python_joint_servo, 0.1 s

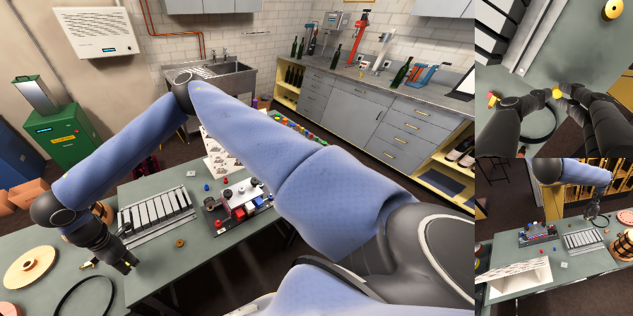R joints 93 -2 -110 109 -69 -4 -10, 520 207 59, 0 0 -100, -86 -50 0, 6, tips 0 -13 176, 15 18 178, -15 14 177. Torso joints 790. Base. Camera 130 -42 772, 64 -37 -67, -49 -87 0
arm.servo_j([1.619, -0.041, -1.928, 1.897, -1.212, -0.072, -0.179])
arm.gripper.move(0.006)
arm.move_thumb(0.000, -0.013, 0.176)
arm.move_index(0.015, 0.018, 0.178)
arm.move_middle(-0.015, 0.014, 0.177)
torso.move(0.790)
base.move(0.000, 0.000, 0.000)

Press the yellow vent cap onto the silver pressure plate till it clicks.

arm.servo_j([1.650, 0.036, -1.934, 1.978, -1.207, -0.070, -0.182])
arm.gripper.move(0.000)
arm.move_thumb(0.000, -0.006, 0.173)
arm.move_index(0.015, 0.010, 0.175)
arm.move_middle(-0.015, 0.011, 0.177)
torso.move(0.793)
